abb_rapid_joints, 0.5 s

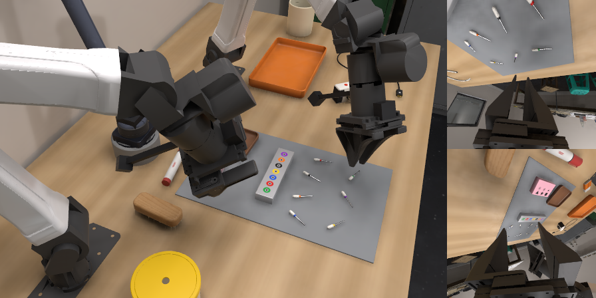R joints 37 -23 127 46 74 7, 226 -108 119, 21 51 -84, -59 74 30, 62. L joints 27 20 94 37 78 -12, 440 76 78, 34 -40 -85, 69 72 -7, 20. Camera 443 -536 625, -30 67 -68, 91 41 0
T_ROB_R: MoveAbsJ [37.2,-22.6,126.8,46.4,73.8,7.3], vmax, fine, tool0;
T_ROB_R: g_MoveTo 62.0;
T_ROB_L: MoveAbsJ [27.3,20.0,93.5,37.0,78.5,-12.2], vmax, fine, tool0;
T_ROB_L: g_MoveTo 20.0;

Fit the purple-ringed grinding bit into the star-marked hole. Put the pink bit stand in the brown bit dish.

T_ROB_R: MoveAbsJ [51.6,-14.9,126.4,42.2,73.8,-19.7], vmax, fine, tool0;
T_ROB_L: MoveAbsJ [31.4,22.9,91.9,35.3,79.2,-14.1], vmax, fine, tool0;
